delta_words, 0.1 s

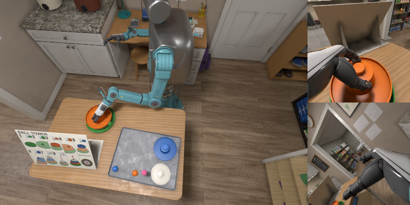R -365 838 979, -31 0 -95, -95 -3 31, 96, tips 15 -12 123, 21 106 124, 4 106 125. L -443 983 451, -58 81 9, 25 7 97, 73, tips 16 -4 125, 22 -87 126, 4 -97 125. Base. Camera 1075, -3 88 48, 100 4 0

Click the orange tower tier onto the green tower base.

R left 1 L down 3 away 1 tipaway 1 tipright 1 close 14t500499500m499501500 B500500500
